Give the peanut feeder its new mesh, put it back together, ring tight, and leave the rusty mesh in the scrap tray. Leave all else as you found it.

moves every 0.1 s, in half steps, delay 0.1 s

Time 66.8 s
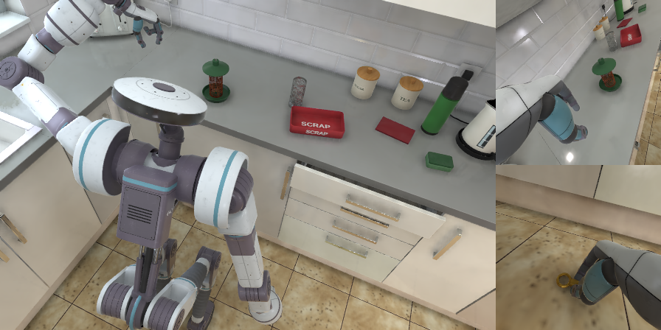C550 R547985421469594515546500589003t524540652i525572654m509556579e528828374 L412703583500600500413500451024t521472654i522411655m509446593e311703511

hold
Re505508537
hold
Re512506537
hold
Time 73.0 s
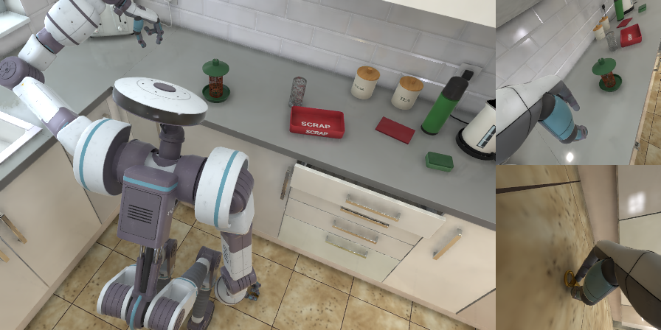C550 R542984422560574471546497589004t521538653i524571656m509554593e512833386 L413703583500600500413500451024t521472654i522411655m509446593e311703511

Ri500501500
Ri500502501
Ri500502500
Rt500499500
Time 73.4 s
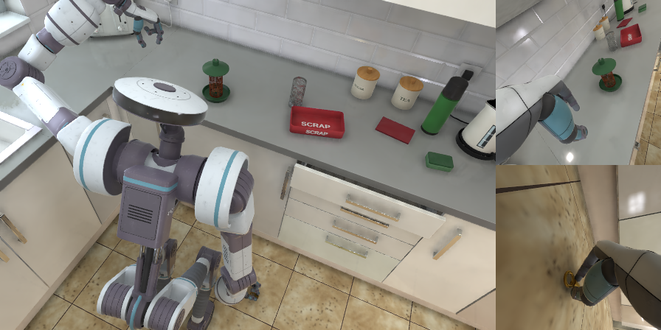C550 R542984422560574471546497589006t521537653i524572656m509554593e513833386 L413703583500600500413500451024t521472654i522411655m509446593e311703511

Rt500498500i499502500
Rt500495500i499507500
Ri499508500
Rt500498500i499506499
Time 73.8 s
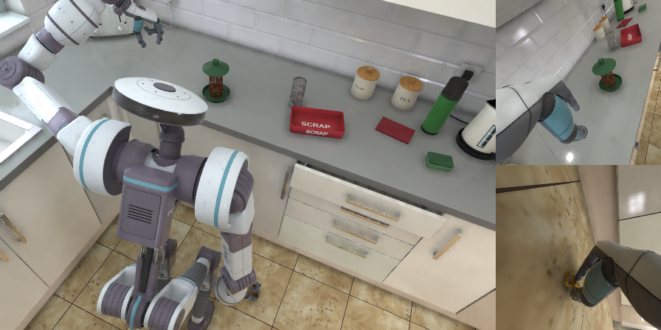C550 R542984422560574471546497589011t521534653i523576655m509554593e512833386 L413703583500600500413500451024t521472654i522411655m509446593e311703511

Rt501501500
R500502500504502502500t501502500
R497502499508504509500t501503500
R496502498509504511500t500502500
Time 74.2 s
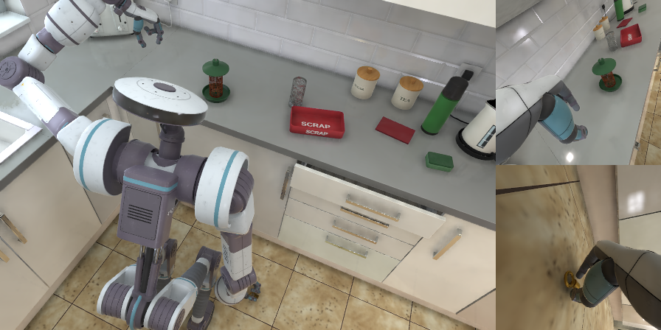C550 R542984423559575471547496588013t521534653i523581655m509554593e512833386 L413703583500600500413500451024t521472654i522411655m509446593e311703511

R499502498
R498504501
hold
hold
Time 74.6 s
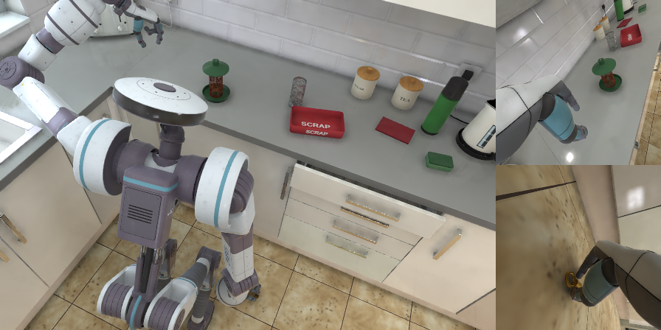C550 R542985422556578473548495587012t521535653i523581655m509554593e514832384 L413703583500600500413500451024t521472654i522411655m509446593e311703511

hold
Rt500503500i500498500
Rt500504500i500496500
Rt500504500
Rt500504500i501496500
Rt500504500i501496500
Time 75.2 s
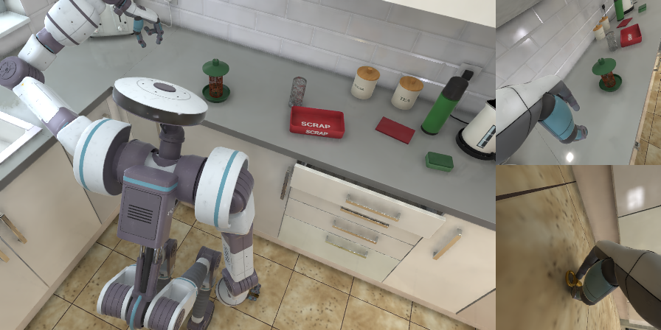C550 R542985422556578473548495587007t521539653i523578655m509554593e514832384 L413703583500600500413500451024t521472654i522411655m509446593e311703511

Rt500504500
Rt500503499i500497499
Rt501509497i501491497m500500497
Rt502516494i502484494m500499496
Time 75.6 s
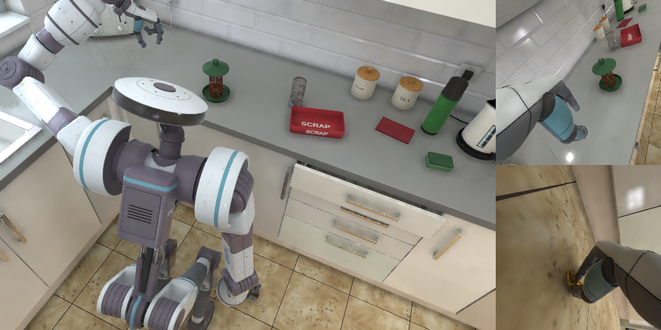C550 R542985422556578473548495587004t521541653i524576655m509554593e514832384 L413703583500600500413500451024t521472654i522411655m509446593e311703511

Rt502517494i503483494
Rt502518494i503482494m500500496
Rm500500496
Rm500500496
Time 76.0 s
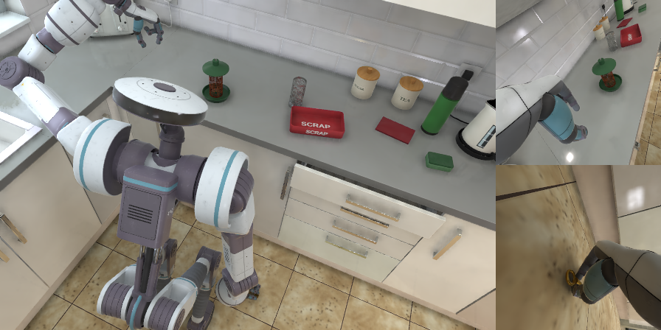C550 R542985422556578473548495587001t521543652i524574654m509554588e514832384 L413703583500600500413500451024t521472654i522411655m509446593e311703511

Rt502518494i503481493m500500496
Rm500500496
Rm500500496
Rt503519494m500500496
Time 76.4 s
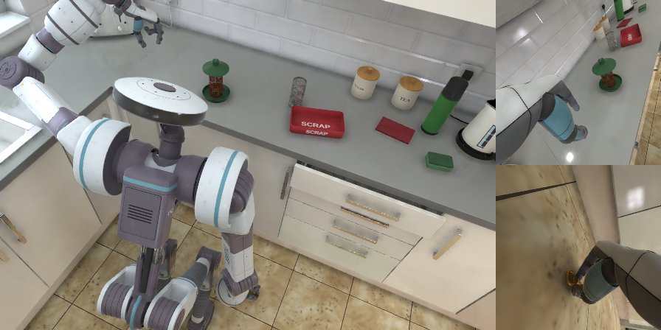C550 R542985422556578473548495587001t521543652i524574654m509554583e514832384 L413703583500600500413500451024t521472654i522411655m509446593e311703511

hold
Rm500501498
hold
hold
R500496500
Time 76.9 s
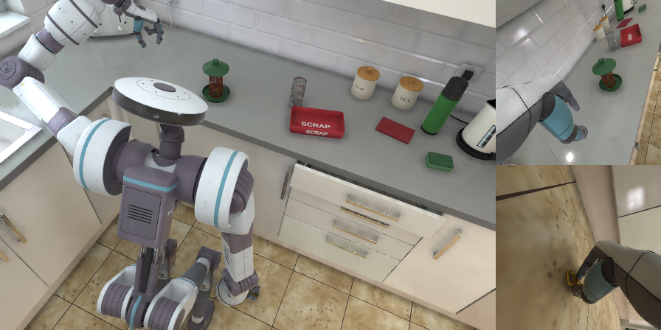C550 R542984422556578473548495587001t521543652i524574654m509555579e514832384 L413703583500600500413500451024t521472654i522411655m509446593e311703511

R502490499e516496487
R504478500503500498500e527492468
R510460501507500496500e535486447
R515438497513498494500e545476423
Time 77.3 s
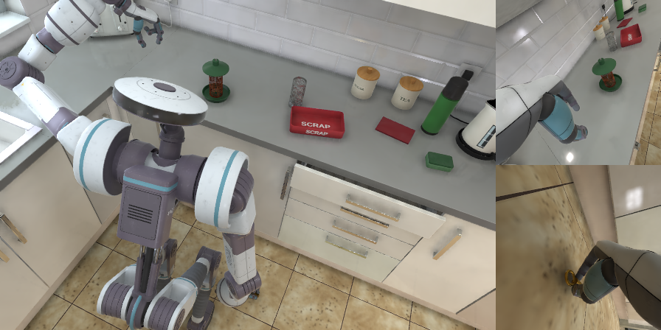C550 R542981423556578474548494587001t521543652i524574654m509555579e517831381 L413703583500600500413500451024t521472654i522411655m509446593e311703511

R526420495518496491500
R530406495521494489500
R531396497525496486500
R529390498524494485500e555456424
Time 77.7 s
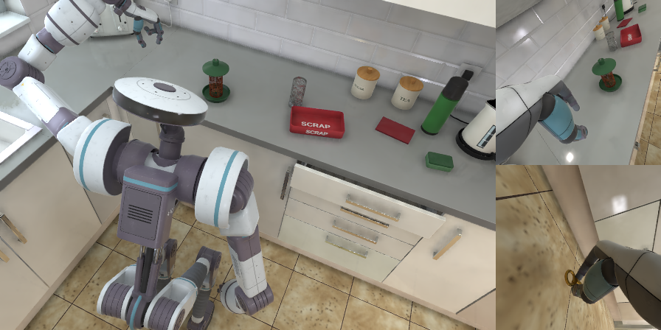C550 R547965422561578485546481587001t521543653i524574654m509555579e527825365 L413703583500600500413500451024t521472654i522411655m509446593e311703511

R525390498522494483500e552458437
R521390499521494481500e546460446
R514392500523496480500e534464454
R510400501520496480500
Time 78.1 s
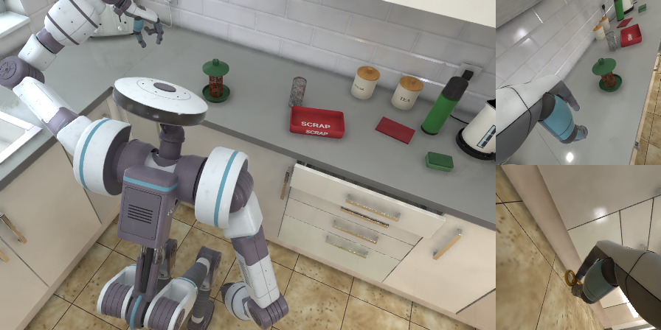C550 R552942423569572498540463584001t521543653i524574654m509555579e538816351 L413703583500600500413500451024t521472654i522411655m509446593e311703511

R506414501517496482500
R504440502512496485500
R503462501508498490500
R501482502
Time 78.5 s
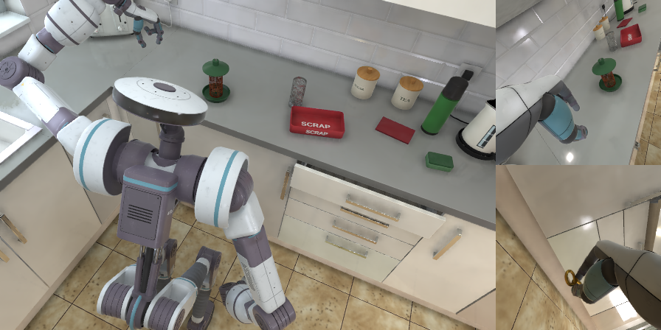C550 R554927423576565507534451580001t521543653i524574654m509555579e543810344 L413703583500600500413500451024t521472654i522411655m509446593e311703511

R500494500
hold
hold
R501488502502498496500
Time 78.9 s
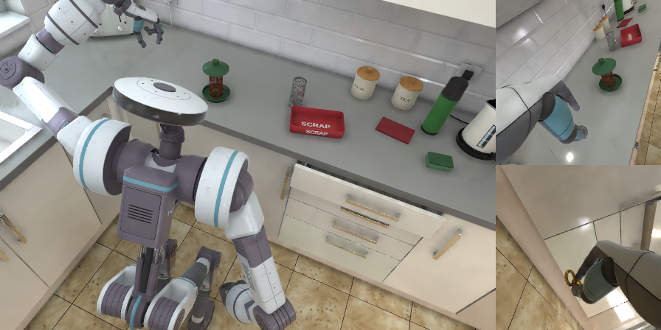C550 R554925424577564508533450580001t521543653i524574654m509555579e543810343 L413703583500600500413500451024t521472654i522411655m509446593e311703511

R501472502505498492500
R501446502508498487500e517486489
R499424503514496484500
R503404505516494477500
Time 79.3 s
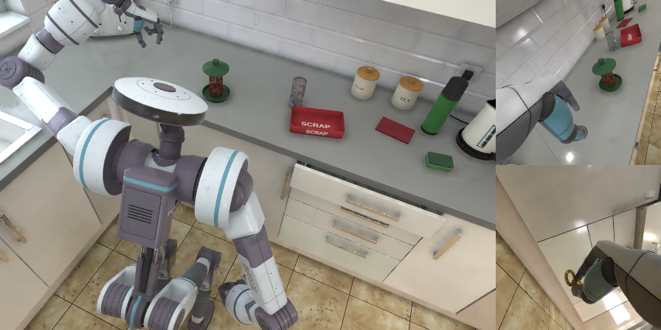C550 R554917424580559511529445578001t521543653i524574654m509555579e544808342 L413703583500600500413500451024t521472654i522411655m509446593e311703511

R503394505519494474500e520476480
R503386505521496470500e522476483
R502384506520496468500e518478484
R500386507519494466500e498480471
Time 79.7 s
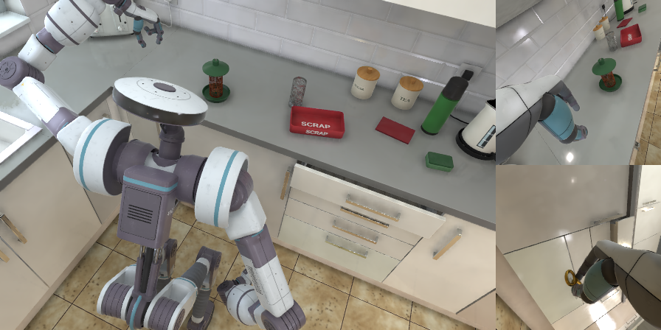C550 R555895425588542521516431571001t521543653i524574654m509555579e549803338 L413703583500600500413500451024t521472654i522411655m509446593e311703511

R501388509519494464500e478480459
R498388511518494462500e469484460
R497386514517496460500e464484463
R494388516516496459500e458488465
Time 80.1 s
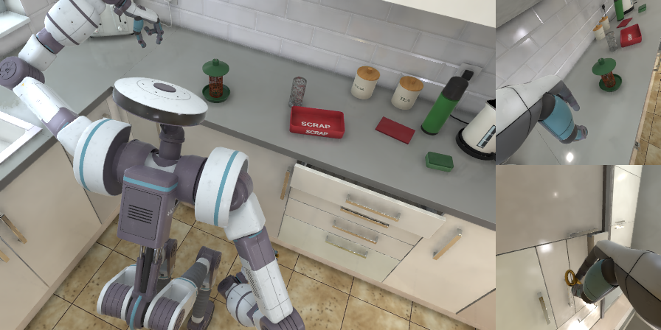C550 R555871428594518528497422562001t521543653i524574654m509555579e547799330 L413703583500600500413500451024t521472654i522411655m509446593e311703511

R490390518515496457500e463492472
R486392523515498457500
R484394527515500457500
R481400529513502458500e513502508
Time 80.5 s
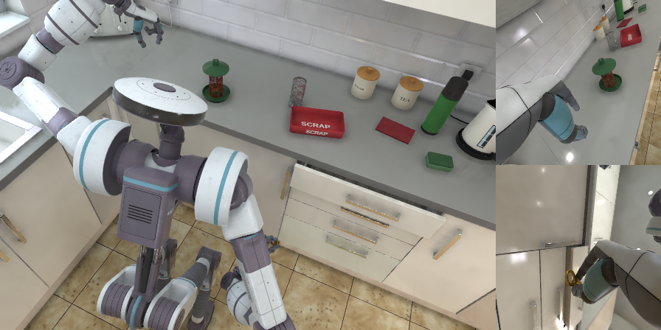C550 R552848432595489529474420554001t521543653i524574654m509555579e541796324 L413703583500600500413500451024t521472654i522411655m509446593e311703511

R478402529512502456500
R476408525513504458500
R475414521514506460500
R476418515516508459500e508508512
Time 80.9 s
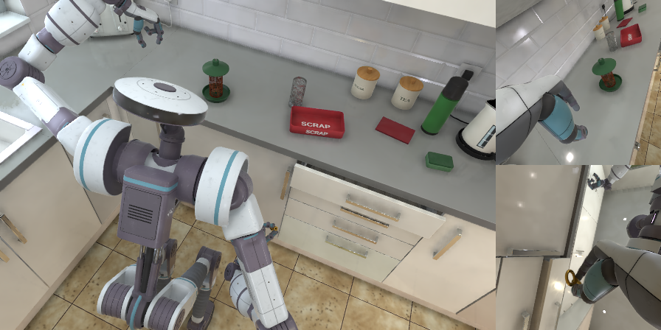C550 R547828437589461525454425548001t521543653i524574654m509555579e543796325 L413703583500600500413500451024t521472654i522411655m509446593e311703511

R479424511516508459500e513506513
R483430506517510460500e513506513
R483434504516510461500e509504511
R484440501516510461500e511502510
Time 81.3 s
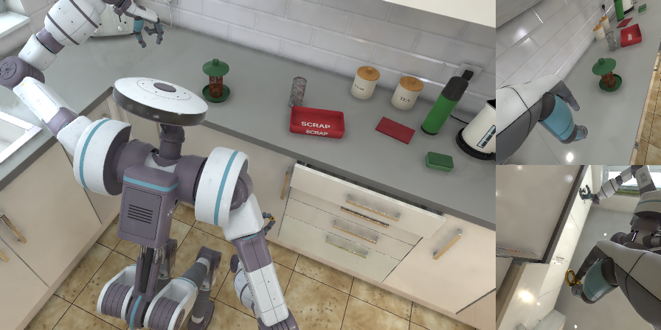C550 R543812438576436513438435543001t521543653i524574654m509555579e544798328 L413703583500600500413500451024t521472654i522411655m509446593e311703511

R486442500517510460500e514502510
R487446499518510462500e515502509
R488448500517510463500e517498508
R488450500516512461500e520494506
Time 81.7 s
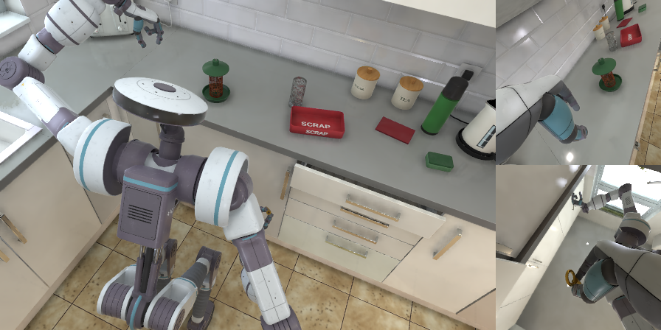C550 R539799437557418500425448541001t521543653i524574654m509555579e546798329 L413703583500600500413500451024t521472654i522411655m509446593e311703511

R489450502514512460500
R489450502513512461500
R491452504511510462500
R489452505511512462500
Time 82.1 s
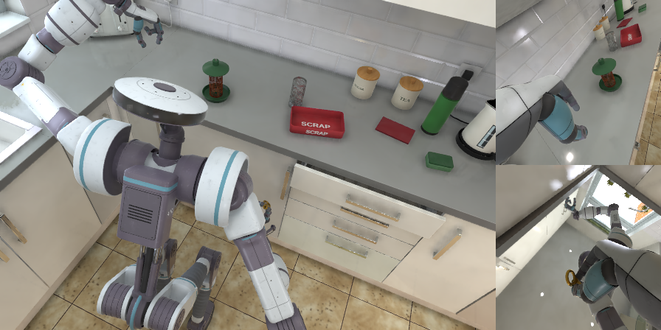C550 R535789437533406487417465544001t521543653i524574654m509555579e550797331 L413703583500600500413500451024t521472654i522411655m509446593e311703511

R490452507510512460500e534480502
R489452509510512460500e538476499
R489454509510512460500t504518494m500501500e538474499
R489456509508514461500e533472495
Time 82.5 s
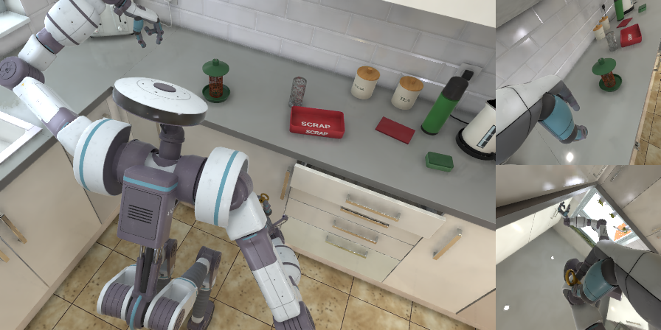C550 R532779438505403478414485549001t521543653i524574654m509555579e556793331 L413703583500600500413500451024t521472654i522411655m509446593e311703511

R488454510507514460500
R489454512506514461500
R490454514506514461500
R490456514506514461500e532458487
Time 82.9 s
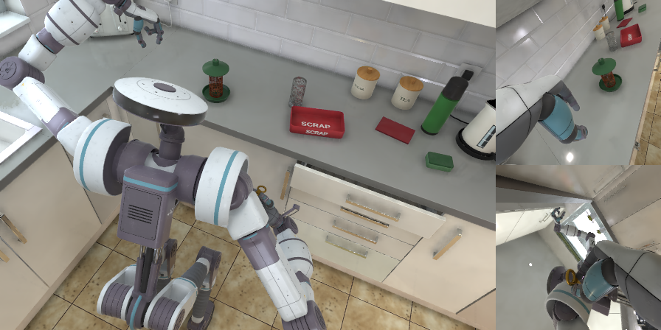C550 R528770440476407474418505556002t523543653i524574654m509556579e563787330 L413703583500600500413500451024t521472654i522411655m509446593e311703511

R490456514506516461500e532456487
R489456516504516462500e529456486
R490458518504516462500e525458486
R492456522504516462500e524458489
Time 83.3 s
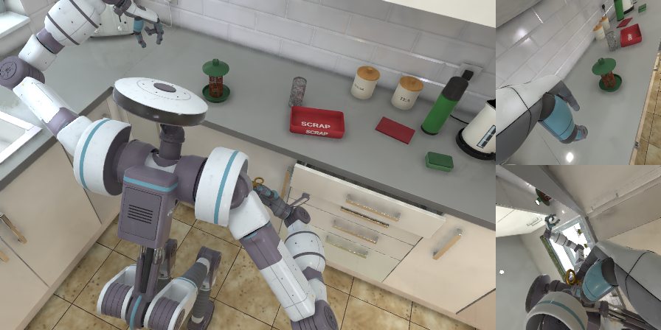C550 R525762443449418474428524565002t523543653i524574654m509556579e569779327 L413703583500600500413500451024t521472654i522411655m509446593e311703511

R496456527504516462500e526460493
R501456531502516463500e529460498
R505454537503516465500e534464504
R510450546505514463500
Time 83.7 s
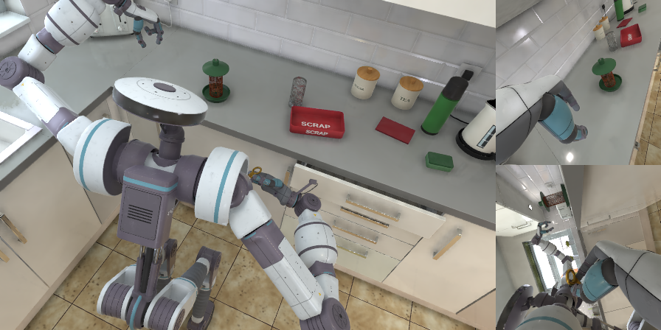C550 R523754449426436479445539573002t523543653i524574654m509556579e575771326 L413703583500600500413500451024t521472654i522411655m509446593e311703511

R516446551504514462500
R522444560506512461500
R523444566507512462500e570452553
R520444575507510462500
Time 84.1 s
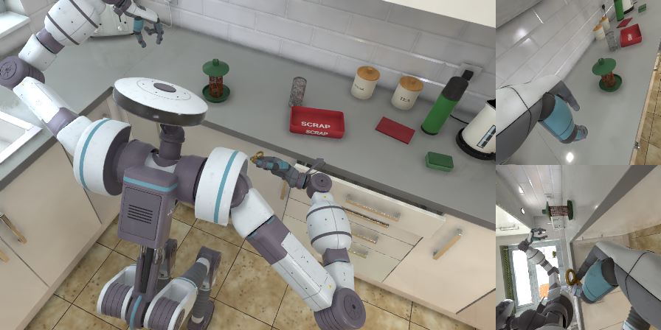C550 R526744460410460483463549579002t523543653i524574654m509556579e585764331 L413703583500600500413500451024t521472654i522411655m509446593e311703511

R513450582506510461500
R502458592504512462500e585420583
R493466600504514462500t501518494e584404589
R486478604505516463500e576396591
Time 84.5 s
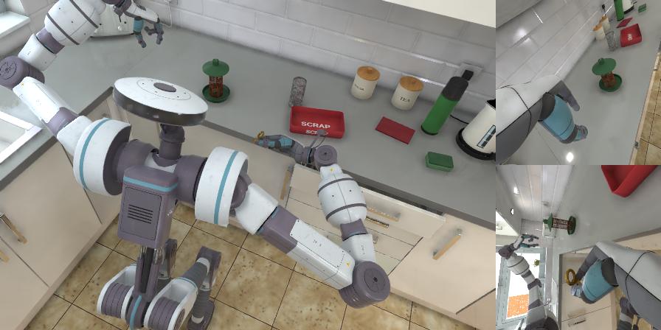C550 R527735478402486489483552583002t523543653i524574654m509556579e602750347 L413703583500600500413500451024t521472654i522411655m509446593e311703511

R483486606507518462500e566388595
R480498606507518462500
R477504608508520464500
R479510611510520465500
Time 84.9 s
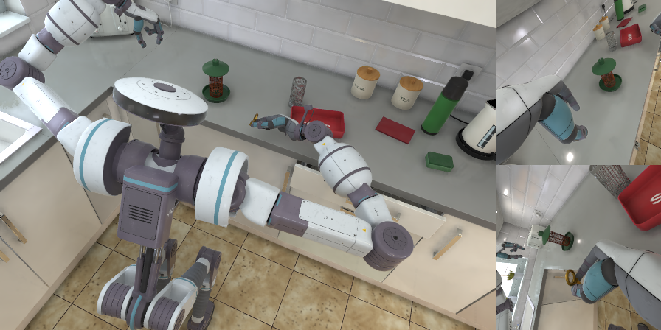C550 R523734499401513499506550587002t522543653i524574654m509556579e616727367 L413703583500600500413500451024t521472654i522411655m509446593e311703511

R481514610514520467500
R485516605515520469500
R486518600517518470500e507410603
R490516595518516472500
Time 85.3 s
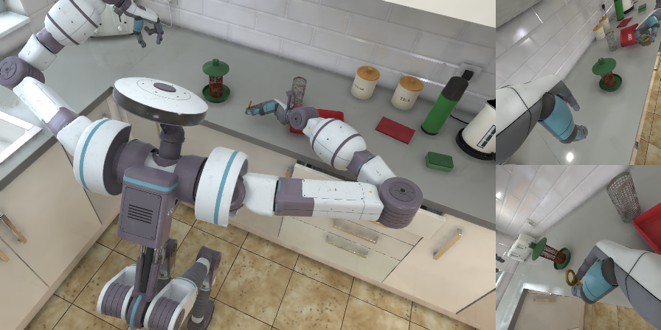C550 R519737522407534513526537589002t522543653i524574654m509556579e621704389 L413703583500600500413500451024t521472654i522411655m509446593e311703511

R493520588520512475500e494442597
R495522584519510478500e494470590
R496532579517510479500
R497540569517508482500
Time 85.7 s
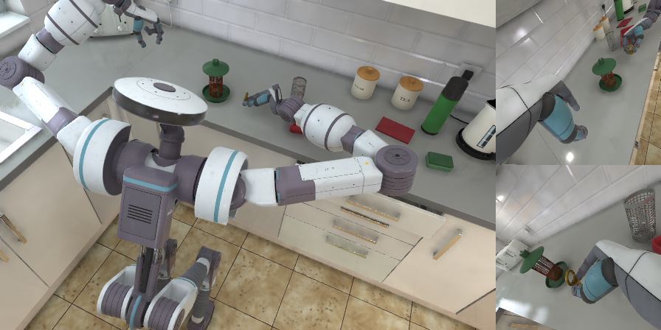C550 R517741540415546525537520591002t522543653i524574654m509556579e620692409 L413703583500600500413500451024t521472654i522411655m509446593e311703511

R501548549513508487500e504548550
R502548529
R505540511503504498500
R504528502
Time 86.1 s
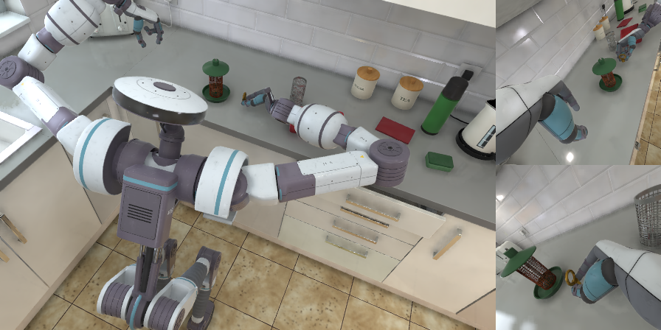C550 R517750549420551531541510590002t522543653i524574654m509556579e620697421 L413703583500600500413500451024t521472654i522411655m509446593e311702511

hold
hold
hold
hold
R502504499
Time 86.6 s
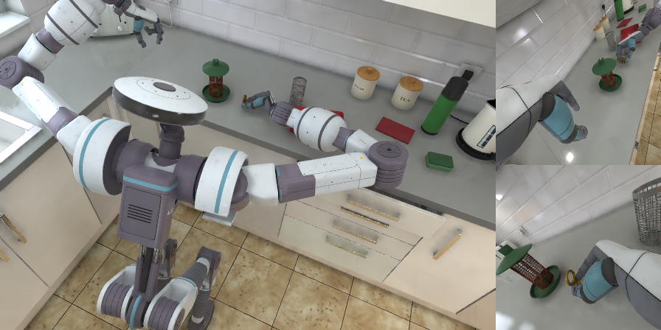C550 R517752549420551532542509590002t522543653i524574654m509556579e620700421 L413703583500600500413500451024t521472654i522411655m509446593e311702511

R502508499
R500510500501500502500
R500510500
R500512500
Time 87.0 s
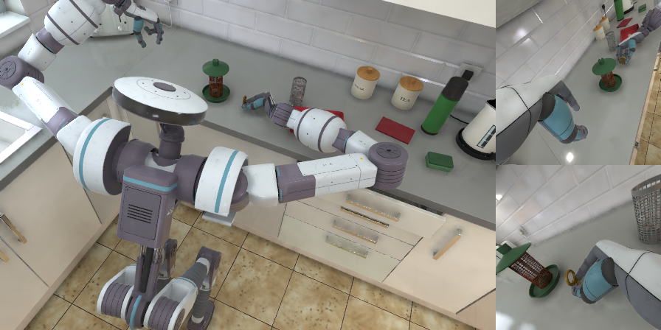C550 R517754549420550532542509590002t522543653i524574654m509556579e620701421 L413703583500600500413500451024t521472654i522411655m509446593e311702511

R500512500
R500512500503500501500
R502512499
R502512499
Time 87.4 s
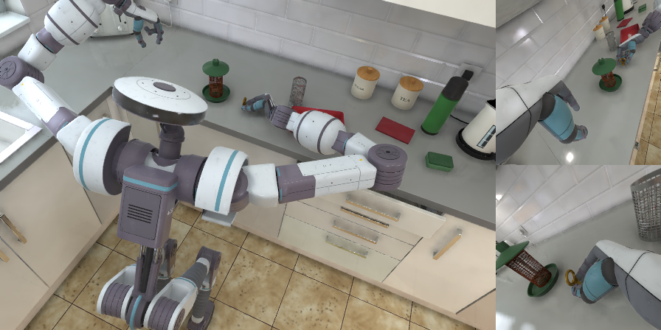C550 R517756549420550533542508590002t522543653i524574654m509556579e620703421 L413703583500600500413500451024t521472654i522411655m509446593e311702511

R500508500
R498508501
R500508500
R500508500
